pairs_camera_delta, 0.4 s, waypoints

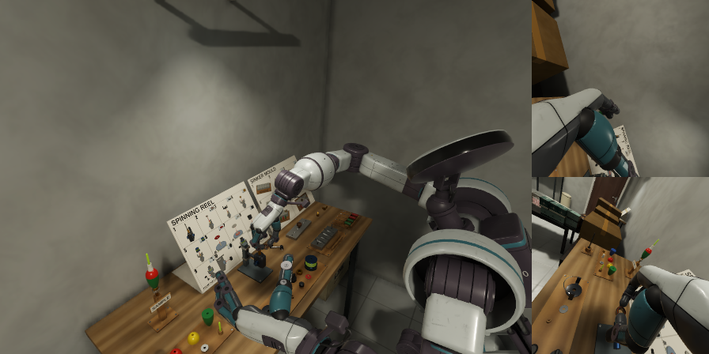R -3 259 1019, -2 92 39, -83 20 -52, 6, tips 24 39 133, 27 74 135, 9 55 79. L -22 194 565, -14 -51 85, 96 -28 -1, 119, tips 21 14 152, 30 -130 154, 6 -130 154. Base. Camera 817, -3 -91 -41

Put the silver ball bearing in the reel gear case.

R: position x=-25 y=-38 z=+23 rotation rx=+0.3 ry=+7.1 rz=+3.3 grip=-6 thumb thumb_x=+0 thumb_y=+4 thumb_z=-2 index index_x=+1 index_y=-5 index_z=-2 middle middle_x=+0 middle_y=+0 middle_z=+0 | L: position x=+0 y=+0 z=+0 rotation rx=-0.1 ry=+0.0 rz=+0.0 thumb thumb_x=+0 thumb_y=+0 thumb_z=+0 index index_x=+0 index_y=+0 index_z=+0 middle middle_x=+0 middle_y=+0 middle_z=+0 | base forward=+0 left=+0 turn_left=+0.0
